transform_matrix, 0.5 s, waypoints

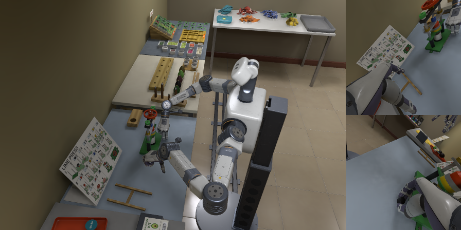R 525 -122 776, 0 0 -100, -19 98 0, 14, tips 15 31 124, 24 60 125, 6 59 126, -9 40 59, -21 40 54. L 419 328 983, 0 0 -100, -97 26 0, 96, tips 15 10 124, 24 -100 126, 7 -104 125, -10 -40 66, -22 -39 59. Base. Camera 26 1223 2088, 25 -75 -62, -94 -33 2
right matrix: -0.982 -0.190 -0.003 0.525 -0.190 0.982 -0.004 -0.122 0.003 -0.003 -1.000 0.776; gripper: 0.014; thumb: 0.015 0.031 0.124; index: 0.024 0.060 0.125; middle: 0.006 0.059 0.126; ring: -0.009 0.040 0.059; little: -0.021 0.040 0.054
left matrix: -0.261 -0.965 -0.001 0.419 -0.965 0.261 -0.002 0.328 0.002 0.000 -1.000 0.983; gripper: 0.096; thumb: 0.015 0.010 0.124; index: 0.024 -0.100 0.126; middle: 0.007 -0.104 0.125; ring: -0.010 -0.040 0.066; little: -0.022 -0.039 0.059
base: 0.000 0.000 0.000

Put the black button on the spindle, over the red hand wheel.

right matrix: -0.982 -0.190 -0.003 0.524 -0.190 0.982 -0.004 -0.121 0.003 -0.003 -1.000 0.838; gripper: 0.001; thumb: 0.016 0.041 0.121; index: 0.023 0.055 0.123; middle: 0.006 0.054 0.123; ring: -0.010 0.042 0.056; little: -0.021 0.041 0.052
left thumb: 0.015 0.009 0.124; index: 0.024 -0.103 0.125; ring: -0.010 -0.041 0.065; little: -0.021 -0.039 0.060
